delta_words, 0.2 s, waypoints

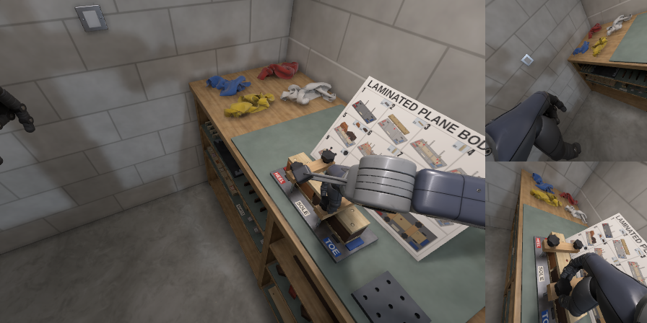R 199 449 305, 0 100 0, 23 0 97, 27, tips 9 26 124, 24 66 125, 8 70 125, -10 41 58, -22 40 53. L -382 251 289, 0 100 0, 0 0 -100, 44, tips 15 -6 124, 15 -87 125, 6 -44 74, -10 -40 66, -21 -39 59. Base. Head 0 46. Camera 592, 0 72 69, 100 0 0

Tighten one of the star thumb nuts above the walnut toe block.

R up 1 cw 15 close 15t513542480i497481493m498477490r500501499l500501498 L right 0i500500500m500500500r500500500l500500500 B500500500
